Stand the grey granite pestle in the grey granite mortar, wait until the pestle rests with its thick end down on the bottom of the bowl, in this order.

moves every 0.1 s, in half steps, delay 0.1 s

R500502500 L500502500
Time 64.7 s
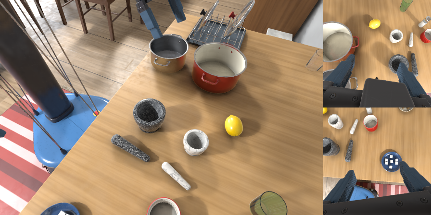C555 R434571272545589492478502403094e361547336 L512572368546581463436502424094e423551434

L494506487
L488510465498498498500
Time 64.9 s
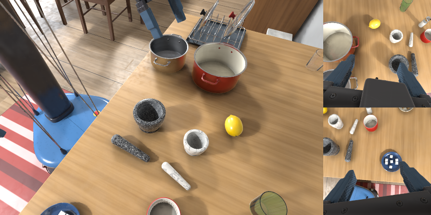C555 R434571272545589492478502403094e361547336 L511573367546581463436502424094e423551434

L479514439497494495500
L472520420495490495500
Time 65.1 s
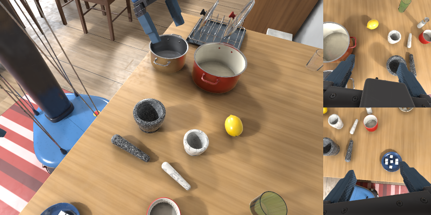C555 R434571272545589492478502403094e361547336 L509574361548579463437502422094e422551432

L468522409495490495500
L466522406495490493500
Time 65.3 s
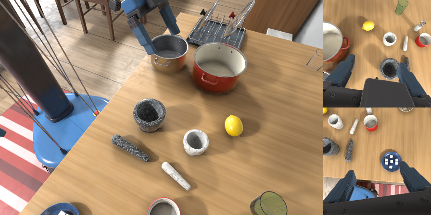C555 R434571272545589492478502403094e361547336 L507576353551578464440502420094e423550431

L468520407493488493500
L468520409493488493500
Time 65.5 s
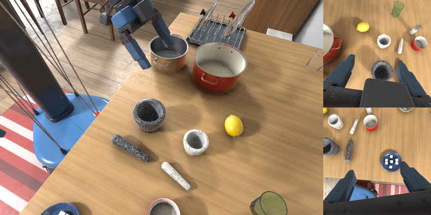C555 R434571272545589492478502403094e361547336 L502578340555575465445502417094e424549425

L468522409495490493500
L466522408495490495500
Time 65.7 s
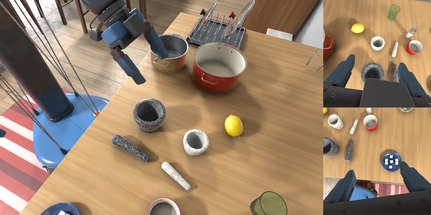C555 R434571272545589492478502403094e361547336 L499581330559573466448502414094e424548419

L466522408493490495500
L468522407493490493500
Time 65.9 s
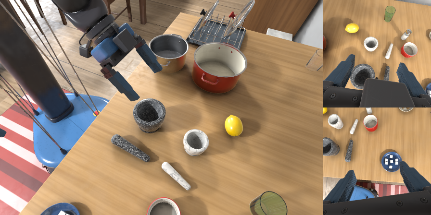C555 R434571272545589492478502403094e361547336 L496582322561572467451501413094e425547415

L470518419495492495500
L475514436496494497500
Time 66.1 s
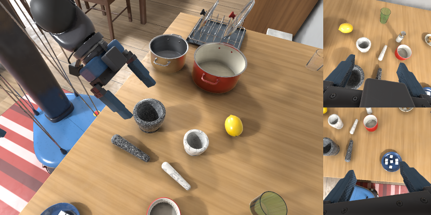C555 R434571272545589492478502403094e361547336 L492585310565569468455501411094e425542404

L484510463
L494506487
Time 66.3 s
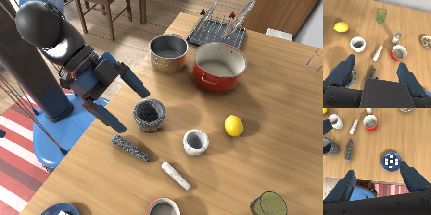C555 R434571272545589492478502403094e361547336 L490586306566568468456500410094e425541401

L500504500
hold
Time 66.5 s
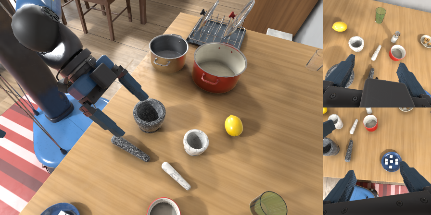C555 R434571272545589492478502403094e361547336 L490586305566568468456500410094e425540399

hold
hold
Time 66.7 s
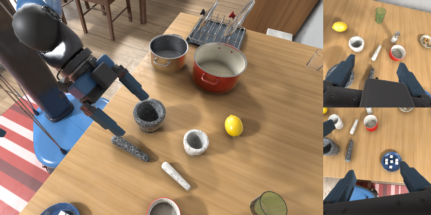C555 R434571272545589492478502403094e361547336 L490586305565568468456500410094e425540399

hold
L500504498
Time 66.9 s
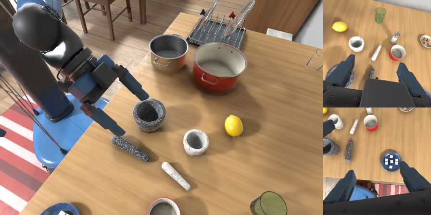C555 R434571272545589492478502403094e361547336 L490586305565569468456500410094e425540399

hold
hold
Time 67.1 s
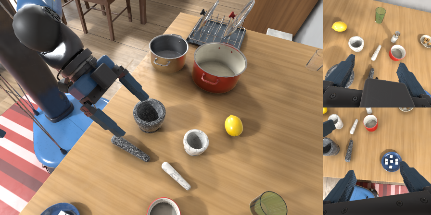C555 R434571272545589492478502403094e361547336 L490586305565569468456500410094e426540399

hold
R500506500 L500506500
R500514500e502512498 L500516500e500512500
R500526500e502524498 L500526500e500526500
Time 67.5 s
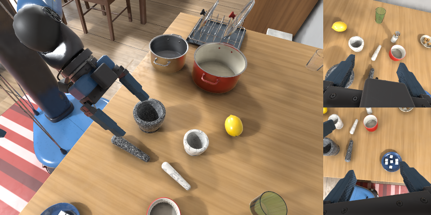C555 R434571272545589492478502403094e361548336 L490587305565569468456500410094e426540399

R500536500e502534498 L500536500e500536500
R500546500e500538498 L500546498e500538500
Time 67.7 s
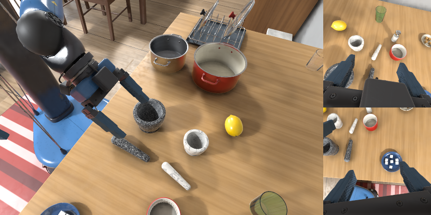C555 R434575272545589492478502403094e361552336 L490590305565569468456500410094e426544399

R500552500e500540500 L500552500e500540500
R500550500e500540500 L500550500e500540500
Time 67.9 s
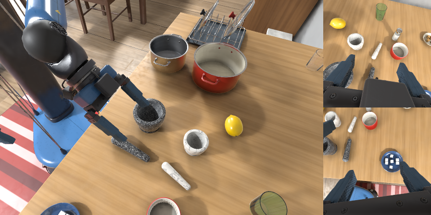C555 R434580272545589492478502403094e361557336 L490596305565569468456500410094e426549399

R500544500e500540498 L500544500e500540500
R500540500e502540498 L500540500e500540500
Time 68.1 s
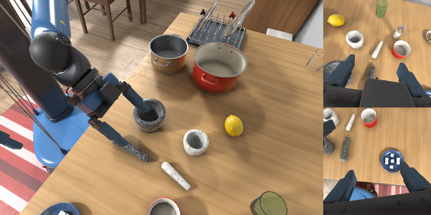C555 R434584272545589492478502403094e361559336 L490600305565569468456500410094e426551399

R500540500e502540498 L500542500e500540500
R500540500e502540498 L500542500e500540500
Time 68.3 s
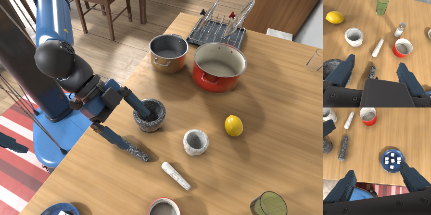C555 R434590272545589492478502403094e361566336 L490605305565568468456500410094e426558399

R500540500e502540498 L500540500e500540500
R500542500e502540498 L500542500e500540500
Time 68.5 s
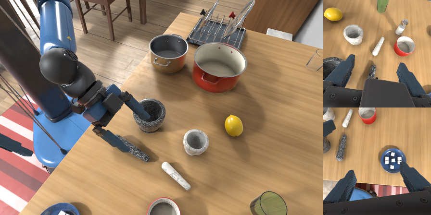C555 R434594272545589492478502403094e361570336 L490610305565569468456500410094e426562399

R500542500e502540498 L500544500e500540500
R500542502e502540498 L500542500e500540500
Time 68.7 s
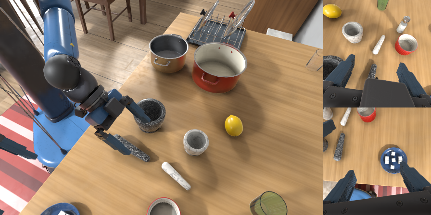C555 R434599272545589492478502403094e361575336 L490614305565569468456500410094e426566399

R500540500e502540498 L500540500e500540500
R500542500e502540498 L500542500e500540500
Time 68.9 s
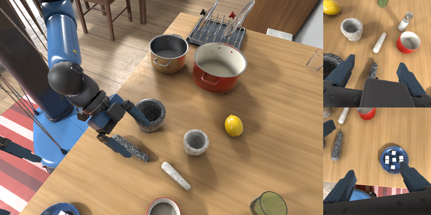C555 R434603272545589492478502403094e361579336 L490619305565569468456500410094e426571399

R500540500e503540496 L500542500e500540500
R500542500e502540498 L500542500e500542500
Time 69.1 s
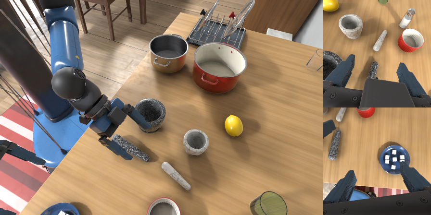C555 R434606272545589492478502403094e361581336 L490622305565569468456500410094e426573399

R500540500e503540496 L500540500e500542502
R500536500e503540496 L500534500e500542502
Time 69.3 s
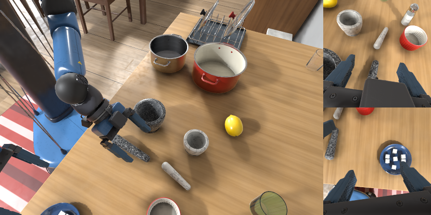C555 R434611272545589492478502403094e361586336 L490626305565569468456500410094e426578399

R500524500e505532495 L500524500e498536502
hold
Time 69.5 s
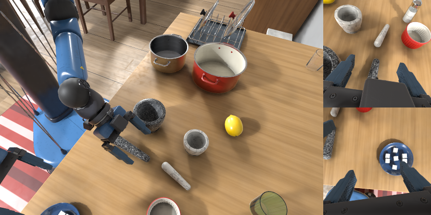C555 R434615272545589492478502403094e361590336 L490630305565569468456500410094e426582399

hold
hold
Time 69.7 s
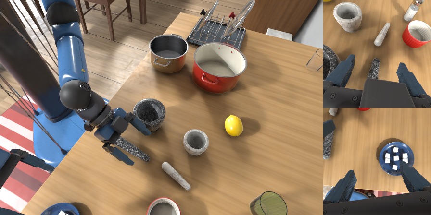C555 R434615272545589492478502403094e361592336 L490631305565569468456500410094e426585399

hold
hold
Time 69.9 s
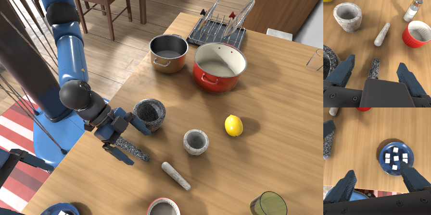C555 R434615272545589492478502403094e361592336 L490631305565569468456500410094e426584399

R500504500 L509528494500500500468
L516552489
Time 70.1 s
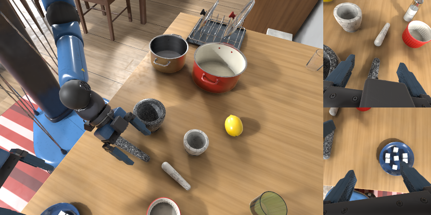C555 R434616272545589492478502403094e361592336 L490631305565568468456500410094e426584399

R500504500 L518556489
L518548491
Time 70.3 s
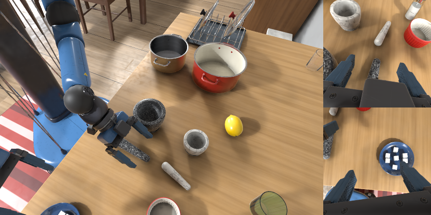C555 R434616272545589492478502403094e361592336 L492638304566568468456500410094e428582395

L513536494
L509524496
